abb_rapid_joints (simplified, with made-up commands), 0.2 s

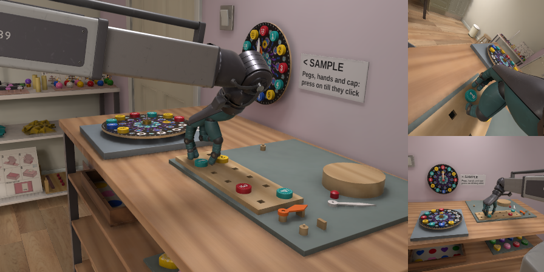R joints 8 80 188 34 -96 -114, 656 9 42, -1 1 -100, -25 97 1, 39, tips 15 20 122, 24 74 123, 6 75 122, -9 31 78, -18 32 70. Torso joints 705. Base. Camera 137 -738 350, 55 79 -27, 82 -57 2
MoveAbsJ [8.5,80.2,188.1,34.1,-96.2,-114.1], v10, fine, tool0;
g_MoveTo 39.2;
Set_thumb [15.0,20.3,121.8];
Set_index [23.7,74.2,122.8];
Set_middle [6.2,74.6,122.4];
Set_ring [-9.0,31.4,78.5];
Set_little [-18.4,32.1,70.3];
Set_torso [704.9];
Set_base [0.0,0.0,0.0];

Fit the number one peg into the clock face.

MoveAbsJ [8.4,79.6,188.6,34.1,-95.6,-114.4], v40, fine, tool0;
g_MoveTo 39.4;
Set_thumb [14.7,19.9,121.7];
Set_index [23.8,74.5,122.8];
Set_middle [6.2,73.8,122.8];
Set_ring [-9.1,31.4,77.9];
Set_little [-18.2,32.3,71.3];
Set_base [0.1,0.0,0.0];
